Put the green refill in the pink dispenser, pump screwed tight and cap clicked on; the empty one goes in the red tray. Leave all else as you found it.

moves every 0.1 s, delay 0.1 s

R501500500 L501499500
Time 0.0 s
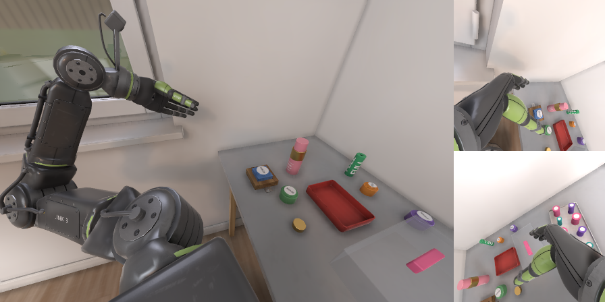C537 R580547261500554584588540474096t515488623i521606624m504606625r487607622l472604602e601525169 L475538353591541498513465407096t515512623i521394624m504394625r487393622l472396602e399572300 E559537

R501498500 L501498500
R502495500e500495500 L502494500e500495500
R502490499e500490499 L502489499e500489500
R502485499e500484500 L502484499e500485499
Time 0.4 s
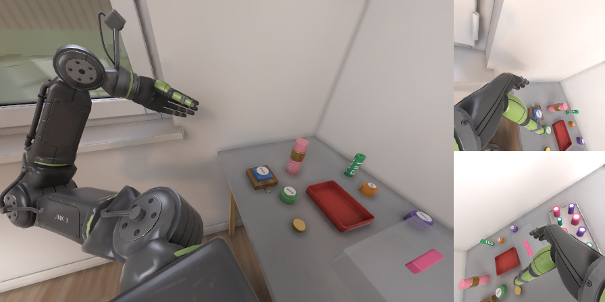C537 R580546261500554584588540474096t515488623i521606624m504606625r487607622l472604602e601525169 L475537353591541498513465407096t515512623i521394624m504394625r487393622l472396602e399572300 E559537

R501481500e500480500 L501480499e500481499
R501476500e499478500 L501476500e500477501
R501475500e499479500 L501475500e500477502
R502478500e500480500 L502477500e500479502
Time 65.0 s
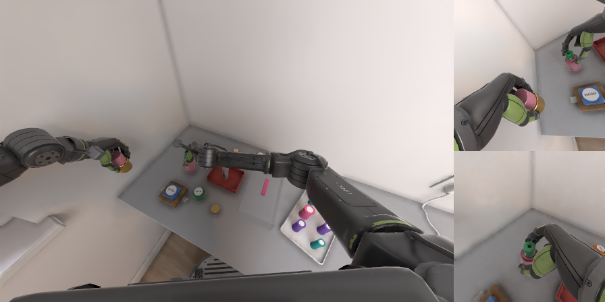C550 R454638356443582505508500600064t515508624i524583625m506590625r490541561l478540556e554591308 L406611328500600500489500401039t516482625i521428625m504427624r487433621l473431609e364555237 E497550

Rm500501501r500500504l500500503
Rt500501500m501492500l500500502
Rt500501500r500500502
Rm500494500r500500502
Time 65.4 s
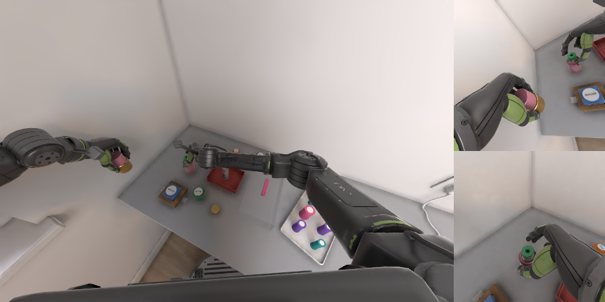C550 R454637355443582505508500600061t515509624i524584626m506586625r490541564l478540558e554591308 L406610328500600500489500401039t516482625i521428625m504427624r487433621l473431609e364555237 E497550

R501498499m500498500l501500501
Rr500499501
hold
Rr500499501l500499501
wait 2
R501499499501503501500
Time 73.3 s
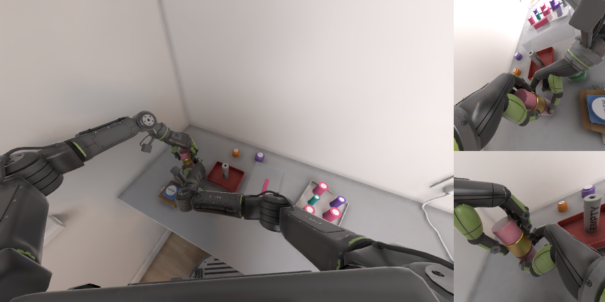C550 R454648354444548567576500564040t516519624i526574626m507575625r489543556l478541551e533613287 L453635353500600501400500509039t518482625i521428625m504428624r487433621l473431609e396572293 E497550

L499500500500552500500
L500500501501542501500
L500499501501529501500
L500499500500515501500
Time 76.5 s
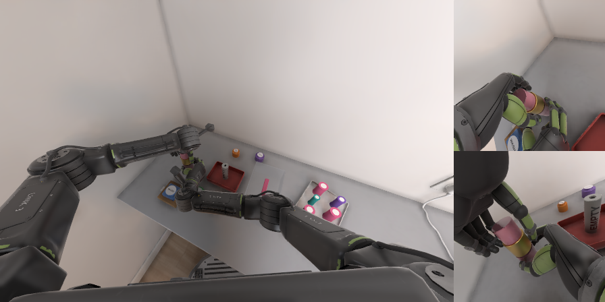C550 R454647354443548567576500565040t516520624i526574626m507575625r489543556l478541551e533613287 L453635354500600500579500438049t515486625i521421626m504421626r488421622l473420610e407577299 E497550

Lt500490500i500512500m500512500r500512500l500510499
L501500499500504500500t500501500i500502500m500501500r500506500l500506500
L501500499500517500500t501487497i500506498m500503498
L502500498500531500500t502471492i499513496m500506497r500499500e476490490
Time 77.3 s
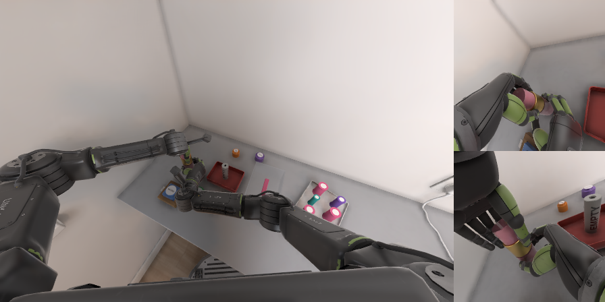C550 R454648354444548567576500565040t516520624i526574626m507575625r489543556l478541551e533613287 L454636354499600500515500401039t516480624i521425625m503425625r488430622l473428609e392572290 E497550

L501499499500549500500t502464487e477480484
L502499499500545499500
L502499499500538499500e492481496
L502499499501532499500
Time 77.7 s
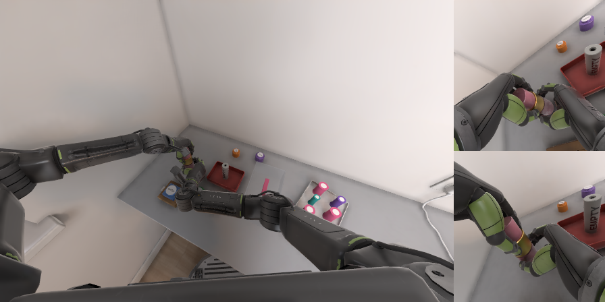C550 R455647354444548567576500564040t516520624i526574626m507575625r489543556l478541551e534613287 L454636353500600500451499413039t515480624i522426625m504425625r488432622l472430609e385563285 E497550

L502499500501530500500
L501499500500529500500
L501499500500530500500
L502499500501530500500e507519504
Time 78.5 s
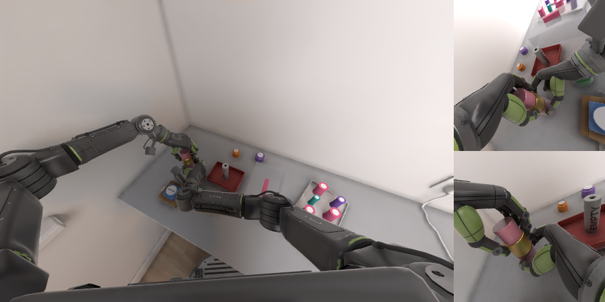C550 R455648354444548567577500564040t516520624i526574626m507575625r489543556l478541551e534613287 L453636353500600500400500493039t517480624i522426625m504426625r488432622l472431609e393573290 E497550

L501499500500555500500
L501499500500551500500
L502499499500540501500
Rt500539485i496478494 L502499499500527501500
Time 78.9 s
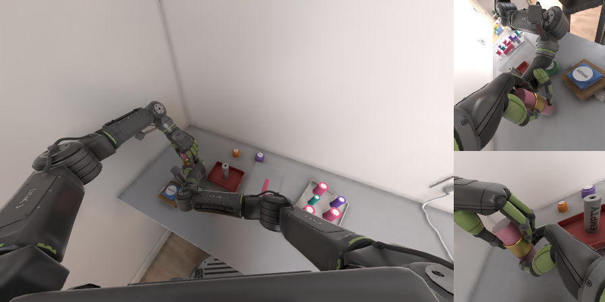C550 R454648354444548567577500564040t516520624i526574626m507575625r489543556l478541551e533613287 L453636353501600501420501559039t517480624i523426625m504426625r488432622l472431609e411573302 E497550

L502498499500513501500
hold
hold
R501504498499500499500 Lt499479495i498513497m501508498
L502499499499498501500t500498500i500501500m500501500
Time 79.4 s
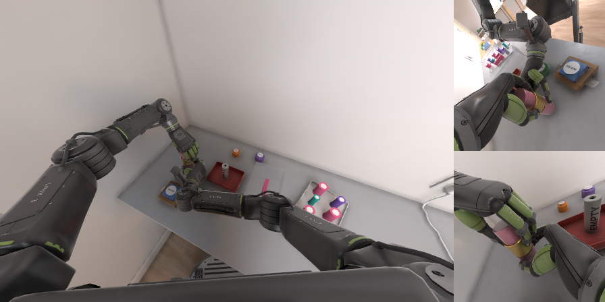C550 R455648354444548567577500564040t516520624i525574626m507575625r489543556l478541551e533613287 L453636353501600501427500568039t517480624i523426625m504426625r488432622l472431609e415573303 E497550

L502499499499489500500t500502500i500498500m500498500r500498500l500498500
L502499498500477500500t500504500i501496500m500496500r500495500l500495500e474502488
L501499498500462500500t499509500i500491500m500491500r500486500l500486500
L501499497499451500500t498514499i499486500m500488500r500482500l501484500
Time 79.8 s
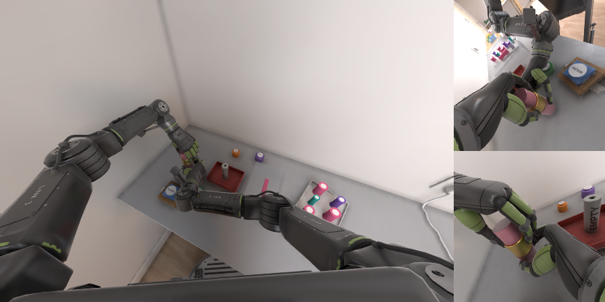C550 R454648354444549567577500564040t516520624i525574626m507575625r489543556l478541551e533613287 L453636353500600501413500548047t517485624i523423625m504423625r488429622l472427609e405574298 E497550

L501499497499447500500t498511500i499491500m500491500r500485500l501488500e454500468
L501499498500448499500t498505500i499496500m500496500
L501499498500454499500t499499500i499501500l500499500
L502498499500462499500t500498500l499498500
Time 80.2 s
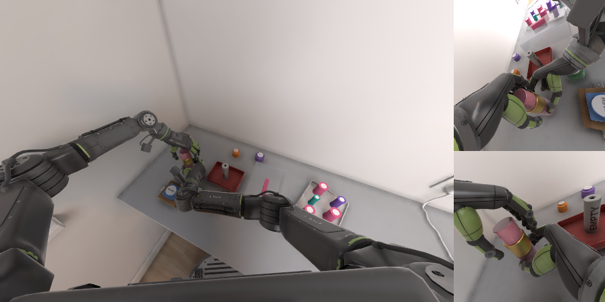C550 R454647354444549567577500564040t516520624i525574626m507575625r489543556l478541551e533613287 L454636353500600500403500475068t515496624i522412625m504413625r488412622l473413609e388572286 E497550

L502498500500466500500
L502499499500466500500l500498500
L502500498500466499500
L502499499500467499500
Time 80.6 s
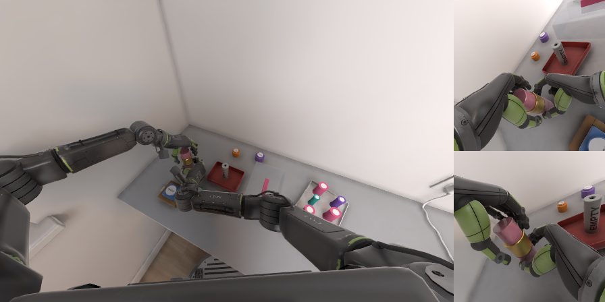C550 R454647354444549567577500564040t516520624i525574626m507575625r489543556l478541551e533613287 L454636353500600500433500426066t515494624i521413625m504413625r488412622l473411609e384569283 E497550

L501499500500465500500
L501499501500460500500
L501499501500455500500
L501499502500450500500
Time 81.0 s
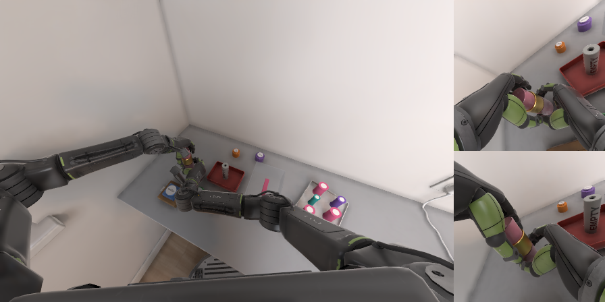C550 R454647354444549567577500564040t516520624i525574626m507575625r489543556l478541551e533613287 L454636353500600500477500403066t515494624i521413625m504413625r488412622l473412609e388575285 E497550

L500499502500446500500
L500499501500445500500
L500499501500445500500t500496500i500503500m500504500r500503500l499501500e543514524
L500500500500453501500t500487500i500512500m500512500r500512500l499509500
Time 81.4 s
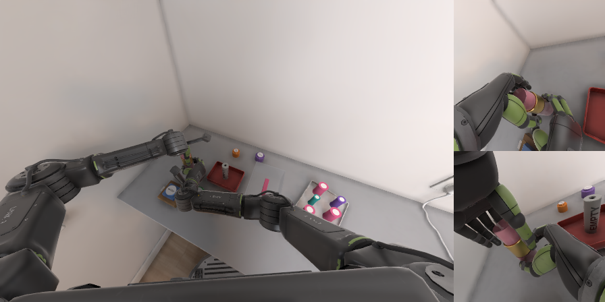C550 R454647354444549567577500564040t516520624i525574626m507575625r489543556l478541551e533613287 L454636354501600501561500421065t515494624i521413625m504413625r488412622l473412610e402583294 E497550

L500500499499465501500m500512500
L500500499499480501500t500488500i500512500m500512500r500512500l500506499
L501499499t500490500i500512500m500512500r500512500l500507499
L501499499500508500500t501492499i500505499m500502499r500505500
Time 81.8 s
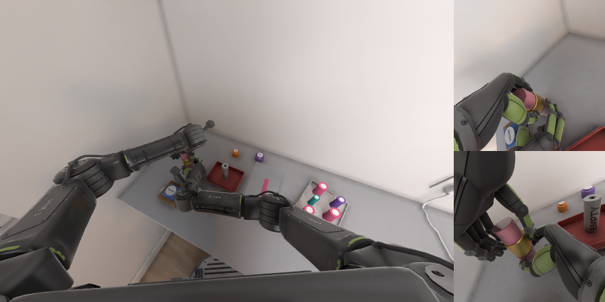C550 R454648354444549567577500564040t516520624i525574626m507575625r489543556l478541551e533613287 L454636354499600500584501446043t515483624i521425626m504425626r488425622l472421610e411585297 E497550

L501499498500521500500t502477494i499511497m500505497
L502500498500536500500t504462488i499518495m500509496e470489488
L501500499500548500500t503463488i499520495
L501499498500554500500t503463487i499524494m501514496r500503500l500504500
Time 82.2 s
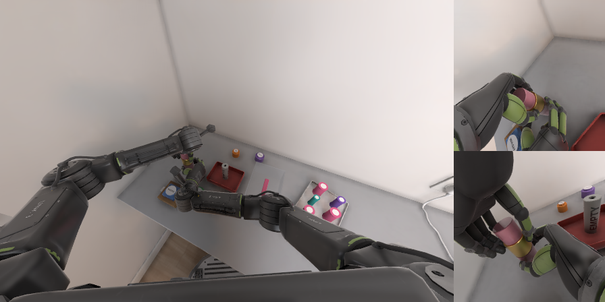C550 R454648354444549567577500564040t516520624i525574626m507575625r489543556l478541551e533613287 L454636354500600500548500412040t516480624i521425625m503425625r488429622l472427609e399581292 E497550

L501499498500556501500m501515496e463482477
L501499499500553501500
L502499499500549500500t502464487e477478486
L502499499500544499500
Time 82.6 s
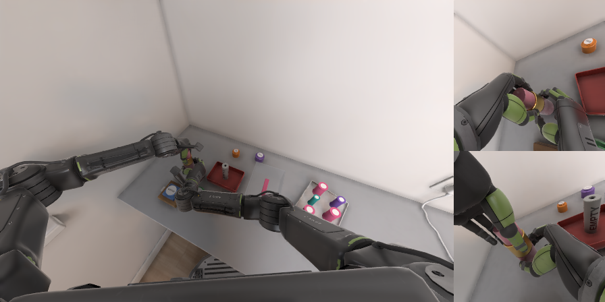C550 R455648354444549567577500564040t516520624i525574626m507575625r489543556l478541551e533613287 L454636353499600500481500402039t516480624i521425625m503425625r488432622l472431609e387573284 E497550

L501499499500538499500
L501499499500534500500
L501499499501533500500
L501499500501533500500
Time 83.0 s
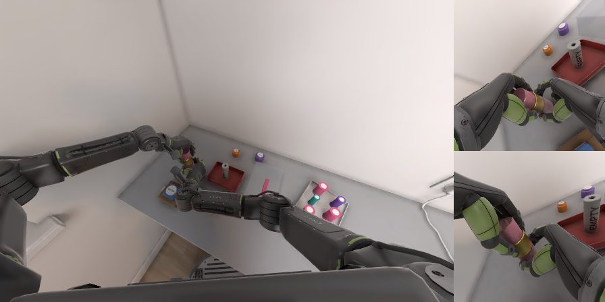C550 R455648354444549567577500564040t516520624i525574626m507575625r489543556l478541551e533613287 L454636353499600500431499427039t516480624i521426625m503425625r488432622l472431609e385568284 E497550

L501499500500533500500
L502499500500533500500
L501498500501539500500t501462486m502513496e520521513
L501499500501547501500
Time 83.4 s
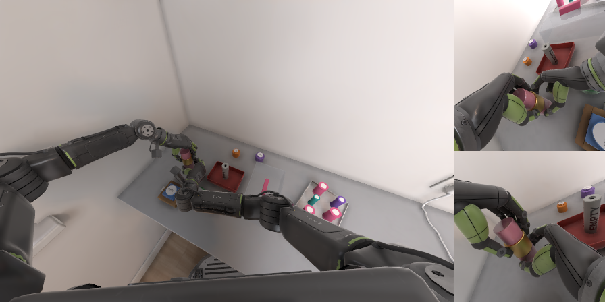C550 R455648354444549567577500564040t516520624i525574626m507575625r489543556l478541551e533613287 L454636353500600500405500469039t517480624i521426625m503426625r488432622l472431609e390573288 E497550

L501499500500552501500
L501499500500555501500
L502499500500550500500
L502499499500539500500t499462486
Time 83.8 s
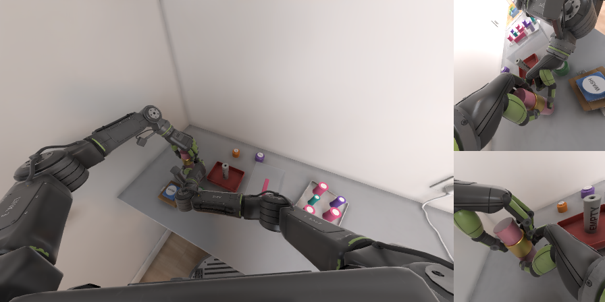C550 R455648354444549567577500564040t516520624i525574626m507575625r489543556l478541551e533613287 L453637353501600501410500543039t517480624i521426626m504426625r488432622l472431609e408575300 E497550

L502499499500525501500
L502499499499512501500
hold
hold
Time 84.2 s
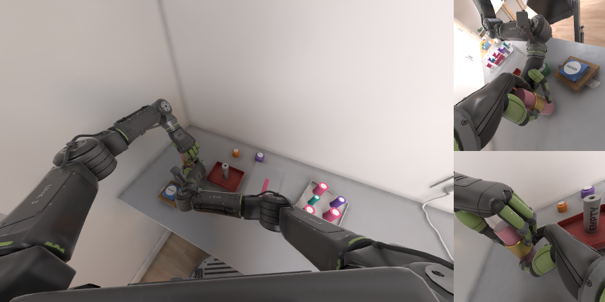C550 R455648354444549567577500564040t516520624i525574626m507575625r489543556l478541551e533613287 L453636353501600500427501568039t516480624i521426626m504426626r488432622l472431609e416574304 E497550

L502499499500500501500t499471491i499518496m501510497
L502499499500498501500t499490498i500506499m500504499
L502499499500489501500t500501500i500499500m500499500r500499500l500499500
L502499499500477500500t500503500i500497500m500497500r500496500l500496500
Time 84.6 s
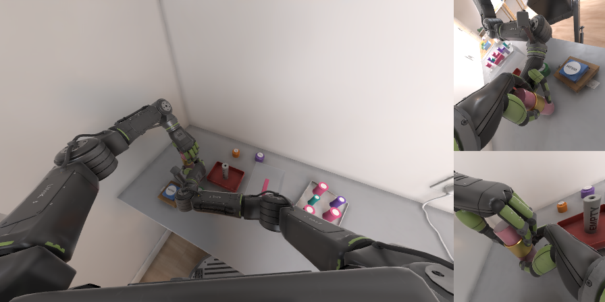C550 R454648354444549567577500564040t516520624i525574626m507575625r489543556l478541551e533613287 L453636353501600500422500563042t516482624i522425626m504425626r488432622l472431609e414574303 E497550

L502499498500462500500t500504500i499495500m500495500r500494500l500494500e459504478
L501499497500450500500t499515500i499485500m500486500r500482500l500481500
L501499497499447499500t499514500i499489500m500490500r500485500
L501498497500449499500t499509500i500494500r500487500
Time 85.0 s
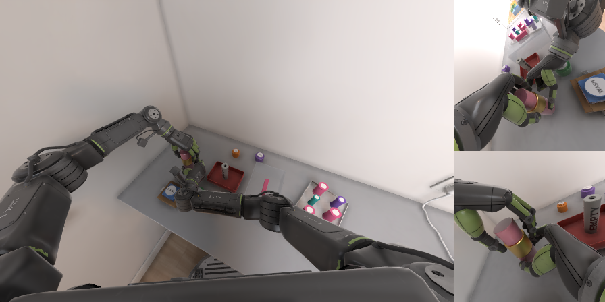C550 R454647354444549567577500564040t516520624i525574626m507575625r489543556l478541551e533613287 L454636353500600500400500492068t516496625i521412626m504413626r488415622l472411609e395576291 E497550

L502499498500454500500t499500500e471491477
L502499499500459500500
L502499499500462499500e487495488
L502499499500464499500
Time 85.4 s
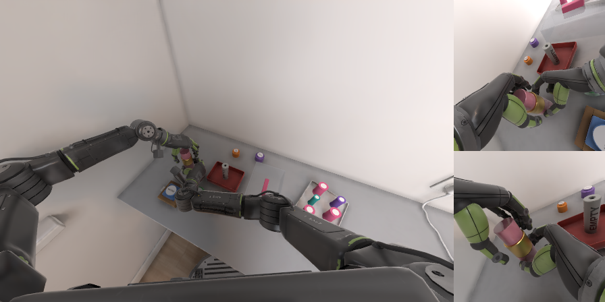C550 R454648354444549567577500564040t516520624i525574626m507575625r489543556l478541551e533613287 L454637353499600500423500437067t515494625i521412626m504413626r487412622l472411609e386573283 E497550

L501500499500465499500
L501499500500465499500
L501499500500462500500
L501499501500457500500
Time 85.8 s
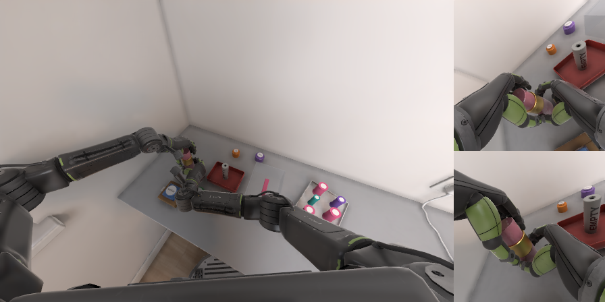C550 R454648354444549567577500564040t516520624i525574626m507575625r489543556l478541551e533613287 L454637353500600500460500409066t515494625i521412626m504413626r487412622l472411609e385576282 E497550

L501499501500453500500
L501499501500449500500
L501499502500446500500
L500499502500444500500
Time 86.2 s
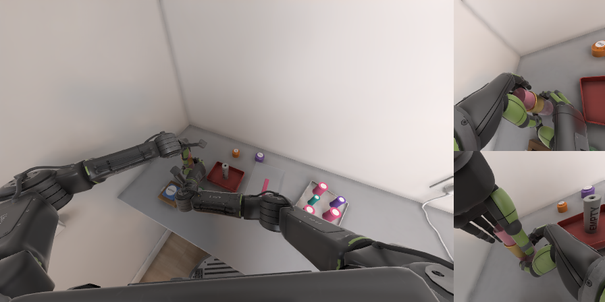C550 R454648354444549567577500564040t516520624i525574626m507575625r489543556l478541551e533613287 L454636354501600500532500405066t515494625i521412626m504413626r488412622l472411609e396584288 E497550

L500499500500447500500t500493500i500506500m500508500r500508500l500507500e543513523
L500500499500458501500t500489500i500510500m500512500r500511500l500511500
L500499500499471501500t500489500i500510500m500512500r500511500l500510500
L500499499499485501500t500490500i500511500m500513500r500512500l500510499
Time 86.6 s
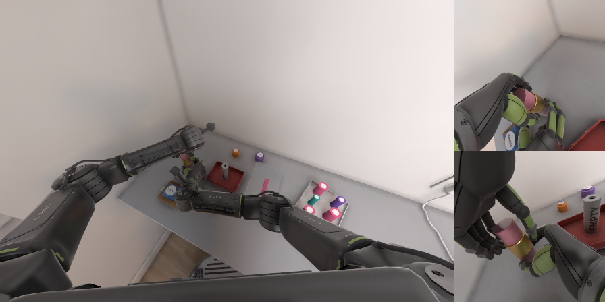C550 R454648354444549567577500564040t516520624i525574626m507575625r489543556l478541551e533613287 L454636354500600500584500445046t515484625i521422626m504424626r488423622l472422609e411589295 E497550

L500499499499499501500t500490500i500513500r500512500l500511500
L501500498500512500500t500500499i500506499m500502499r500506499l500506500
L502500498500524500500t501484497i499508498m500505498
L502501498499538500500t502469491i499514496m501508496e469490487
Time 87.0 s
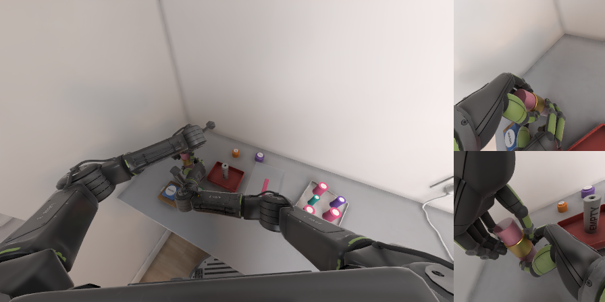C550 R454647354444549567577500564040t516520624i525574626m507575625r489543556l478541551e533613287 L454636354500600501573501432042t516483624i521426626m504425626r488431621l472429609e408588294 E497550

L502500498499547500500t503461487i499519494m501512496
L501500497500550500500t502467489i500518495m501511496
L501500497500550500500t502463487i499522494m501516496r500503500l500503500e464483479
L501500498500551500500t502463487i499523494
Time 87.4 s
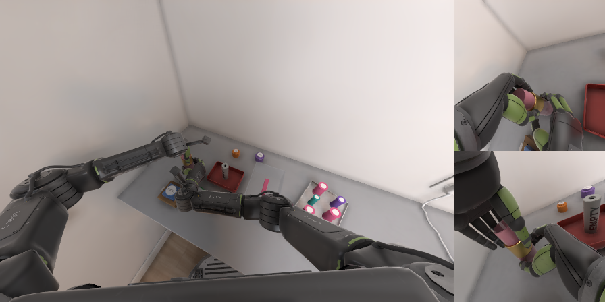C550 R454647354444549567577500564040t516520624i525574626m507575625r489543556l478541551e533613287 L455636354499600500501500400039t516480624i521426625m504425626r488432621l472430609e392582286 E497550

L501500499500549500500
L501500498500544500500e484478493
L501500498500539500500
L500500499500537499500
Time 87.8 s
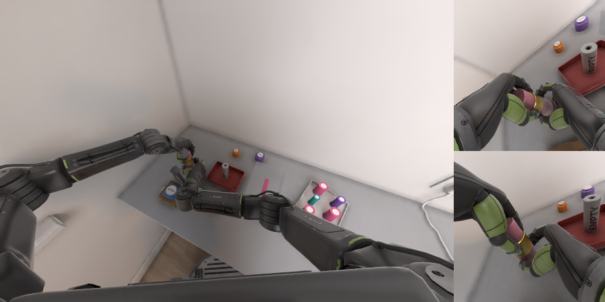C550 R455647354444549567577500564040t516520624i525574626m507575625r489543556l478541551e533613287 L454636353499600500441499420039t516480624i521427625m504425626r487433621l472432609e385573283 E497550

L500500500500535500500
L500500500501534500500
L501500500501535500500
L501500500500538500500
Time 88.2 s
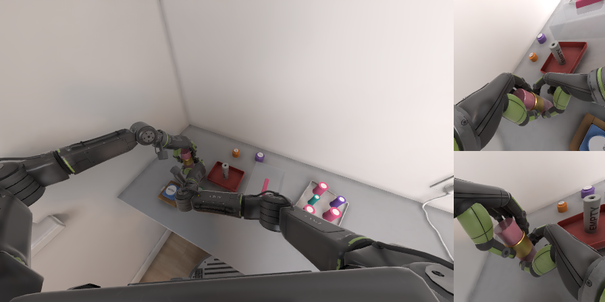C550 R455647354444549567577500564040t516520624i525574626m507575625r489543556l478541551e533613287 L454637353500600501412500453039t517481624i521427625m504426626r487433621l472432609e387572285 E497550

Rt499538485 L501500500500541501500
L501501500500545501500t500462486
L501501501500547500500
L502501500500540500500
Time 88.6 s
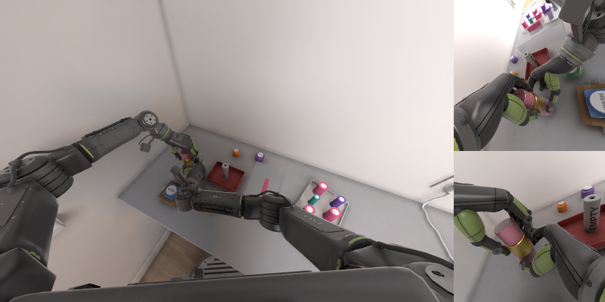C550 R455647355444549567577500564040t516520624i525574626m507575625r489543556l478541551e533613287 L454637353501600501401500516039t518480624i521427625m504426626r487433621l472432609e398575294 E497550

L502501500500530500500
L502500499499517501500t496462486
hold
L502500499500502501500
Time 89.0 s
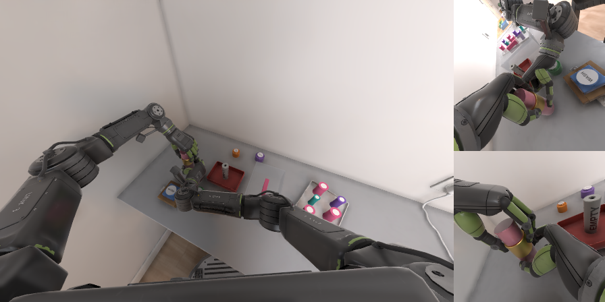C550 R455647354444549568577500564040t516520624i525574626m507575625r489543556l478541551e533613287 L453637353501600500409501541038t521480624i521427625m503427626r487433621l472432609e406575298 E497550

hold
Lt493462486
L502501499500503500500
L503501499500505500500
L503501499499508501500t492462486
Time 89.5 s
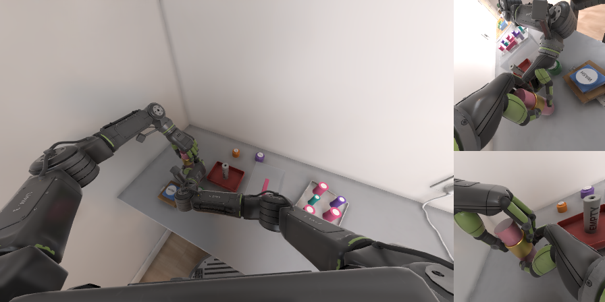C550 R455647354445549568577500564040t516520624i525574626m507575625r489543556l478541551e533613287 L453637353501600501410501544038t520480624i521427625m503427626r487433621l472432609e406575299 E497550

L503501499499509501500
L503501499500508501500
L503501499500507501500t491462486
hold
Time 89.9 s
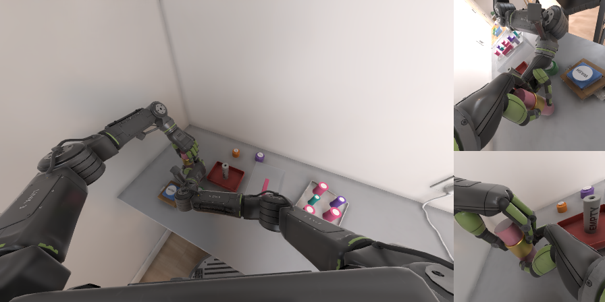C550 R455647354445549568577500563040t516520624i525574626m507575625r489543556l478541551e533613287 L453637353501600501415500553039t519480624i521426625m503426626r487433621l472432609e410575301 E497550

hold
L502501499
hold
L503501499500501500500t496471491i500517496m501511496
L503499499500496500500t497490498i500506499m501504499
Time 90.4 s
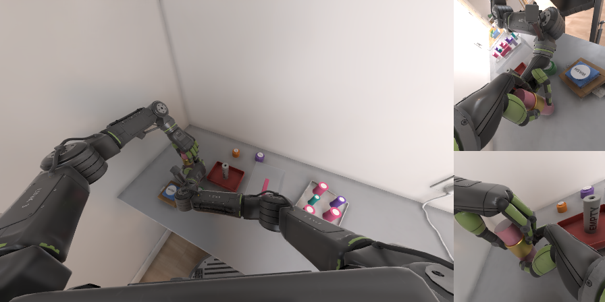C550 R455647355445549568577500563040t516520624i525575626m507575625r489543556l478541551e533613287 L453637353501600500415500553039t517480624i521426625m503426626r487433621l472432609e410575301 E497550

L503498498500492500500t500501500i500499500m500499500r500499500l500499500
L503498499500494500500t500503500i499497500m500497500r500496500l500496500
R500503497t498530491i498483496m499484495 L502497499t500504500i499494500m499495500r500494500l500494500
R501502498t499510498i499494499m500494499 L502491499t498515499i499483499m500484499r500485501l499479500e499493501
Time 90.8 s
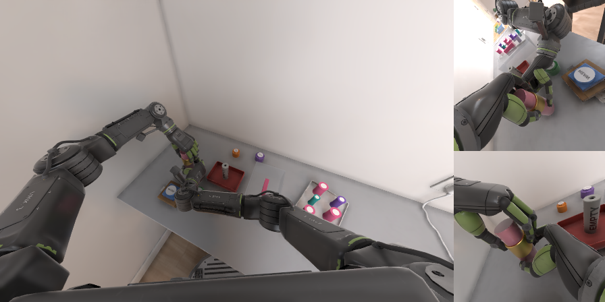C550 R455647354444549567577500564040t515520624i525574626m507575625r489543556l478541551e533613287 L454636353501600501411501546045t519485624i521424626m504424626r487431621l472430609e407575299 E497550

R501500498t501499500i500501500m500501500 L501483498499500501500t497518499i500483500m500484499r500479500l500480499
Rt501497500i500503500m500503500 L500471498t497513500i500489500m501489500r500483500l501486498
R502499497t500496500i500505500m500505500 L500459497t498504500m501496500r500489499l501494498
R506495493t499483500i499516500m500516500r500498504l501499504 L497453495500497500500t499498501i500501500r500496500
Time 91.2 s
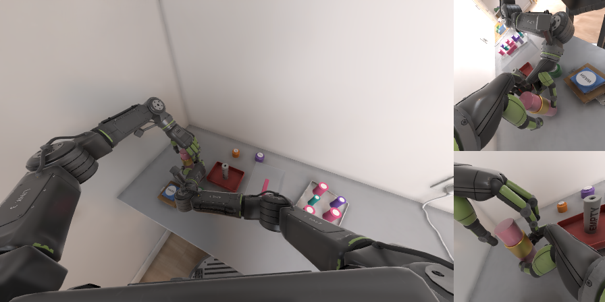C550 R455648353444550567577500564047t516517624i525578626m507579625r489543556l478541551e534613286 L454625353500600500411500546078t515501624i521408625m504408626r487410622l473411609e404570299 E497550

R511489487t499483500i498518499m499517500r500499504l500499503 L494454492500494500500t500497500
R519480479t499488500i499511499m499509500r501498507l501498506 L488468487500490500500e475487486
R525471472t500497500i499502500l500499503e529511493 L483482484500485500500e469492478
R523461474i500498500r500500504 L480490482499483500500e467495473
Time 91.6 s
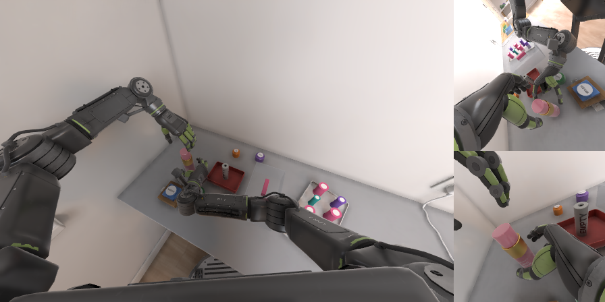C550 R462640345444550566576500564076t515501624i524593625m506593625r490541562l478539556e543616285 L448611348500600501405500532074t515498624i521409625m504408626r487408622l472407608e393564292 E497550

R518453480r500500502l500500502 L479491482500483500500e470497473
R513448486r500500502 L479492483500483500500
R510450490r500500502 L480493483499483500500
R506461493r500500502l501500502 L481493483499483499500
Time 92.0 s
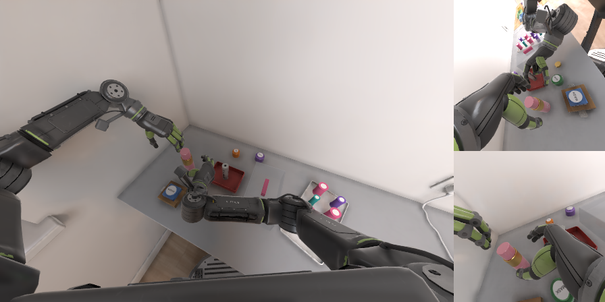C550 R467622339444550566576500564075t515502624i524591625m506592625r490541565l478539558e548616287 L440608342500600500400500510074t515498624i521409625m504408626r487408622l472407608e381563280 E497550

R504474495 L483492484500485499500
R503487497 L487494488500489500500
R502495499 L492496492500493500500
L497498496500496500500
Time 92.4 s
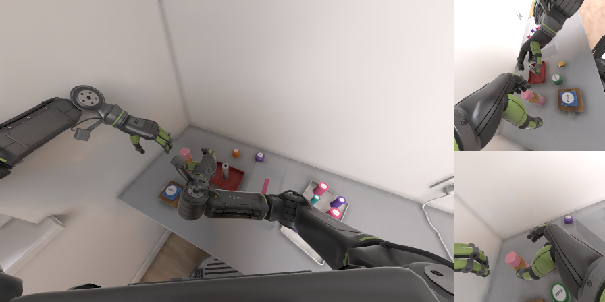C550 R469613337444550566577500564075t515502624i524592625m506592625r490541566l479539559e547615288 L433606337501600500401501490074t515498624i521409625m504408626r487408622l472407608e374561270 E497550

R501499500
hold
hold
hold
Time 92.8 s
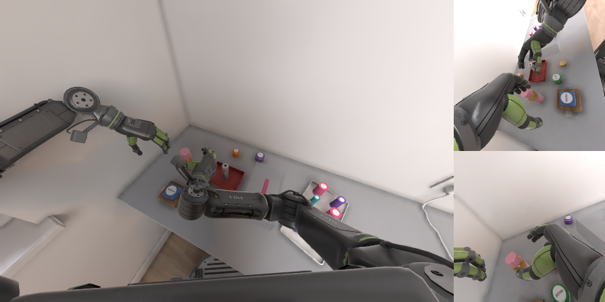C550 R469613337444550566577500564075t515502624i524592625m506592625r490541566l479539559e547615288 L432606337501600500401501487074t515498624i521409625m504408626r487408622l472407608e374561270 E497550

hold
hold
hold
hold
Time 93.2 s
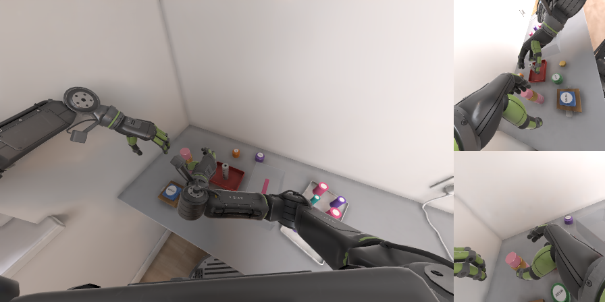C550 R469613337444550566577500564075t515502624i524592625m506592625r490541566l479539559e547615288 L432606337501600500401501488074t515498624i521409625m504408626r487408622l472407608e374561270 E497550

hold
hold
hold
hold
